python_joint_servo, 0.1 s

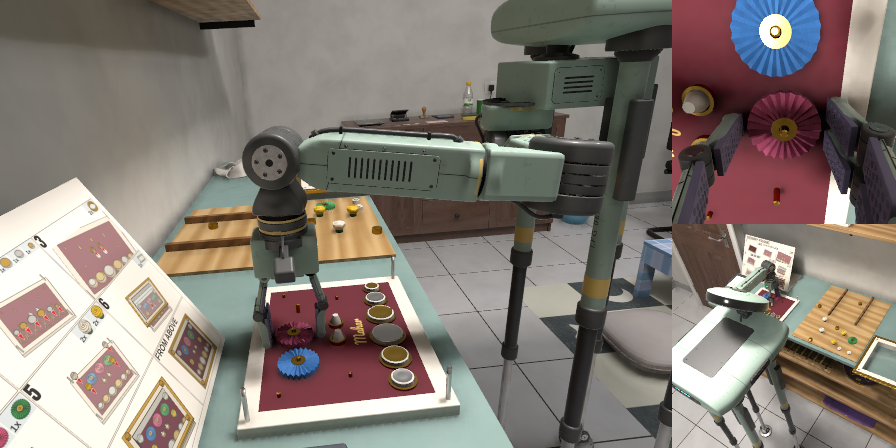R joints -78 97 84 88 -97 -96 80, 690 312 34, 0 0 -100, 100 0 0, 62. Torso joints 572. Base. Camera 661 844 383, -7 -93 -35, -99 10 -5
arm.servo_j([-1.368, 1.688, 1.464, 1.537, -1.688, -1.680, 1.392])
arm.gripper.move(0.062)
torso.move(0.572)
base.move(0.000, 0.000, 0.000)

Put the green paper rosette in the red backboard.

arm.servo_j([-1.368, 1.693, 1.458, 1.535, -1.692, -1.686, 1.392])
arm.gripper.move(0.067)
